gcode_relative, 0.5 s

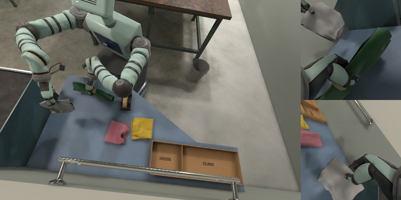R 621 47 231, 10 -1 -100, 75 66 7, 0, tips 13 36 103, 18 48 105, 4 48 105. L 437 51 47, 0 0 -100, -97 -23 0, 11, tips 13 -27 104, 18 -51 105, 3 -49 105. Base. Camera 674 526 875, -43 -13 -90, -49 86 11

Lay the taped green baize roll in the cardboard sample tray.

T1 G91 G1 X0.4 Y-0.7 Z0.6 A0.2 B0.2 C-1.0 S0.0
T2 G91 G1 X1.5 Y1.5 Z13.8 A0.0 B0.0 C0.0 S0.0
